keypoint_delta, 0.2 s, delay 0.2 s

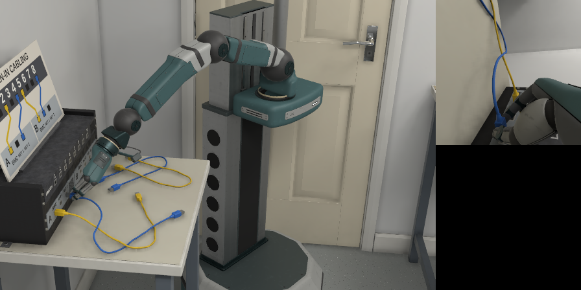R -365 892 1511, -65 76 1, -6 -4 -100, 3, tips 17 35 125, 17 59 125, 7 46 63. Base. Camera 949, 1 44 90, 100 -1 0

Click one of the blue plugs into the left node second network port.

R497498502501500497501501506t503531485i504470485m500500499 B500500500
